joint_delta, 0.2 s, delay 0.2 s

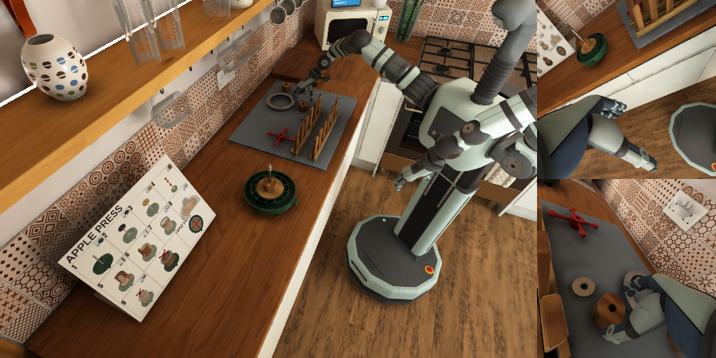R joints 136 54 -74 75 -67 -7 -16, 302 -657 66, 6 19 -98, 93 -37 -1, 66, tips 13 0 105, 20 78 106, 5 78 106, -8 34 55. L joints 168 4 29 139 1 -17 0, 304 54 161, -40 5 -92, -80 47 37, 81, tips 13 10 103, 18 -89 104, 3 -89 105, -11 -90 102. Torso joints 783. Base. Camera 1044 437 941, -29 -59 -75, -89 45 -1

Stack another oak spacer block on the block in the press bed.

R472508540508522516484501t500500500i500500500m500500500r500500500 B500500500
